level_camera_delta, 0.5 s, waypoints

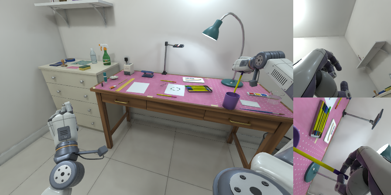R 558 220 717, 67 45 59, -67 5 74, 0, tips 19 36 107, 19 53 108, 7 45 62, -10 43 56, -22 42 51. L -294 290 409, -40 12 91, 5 99 -11, 15, tips 17 -26 107, 17 -68 108, 6 -43 74, -10 -41 66, -22 -39 59. Base. Head -43 29. Camera 441, 0 48 88, 100 0 0

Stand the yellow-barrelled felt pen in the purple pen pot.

R484578486500500501501t499512495i504485487m500499501r500500500l500500500 L499500500500500500501t500501499i500500500m500500500r500500500l500500500 B500500500 E500500
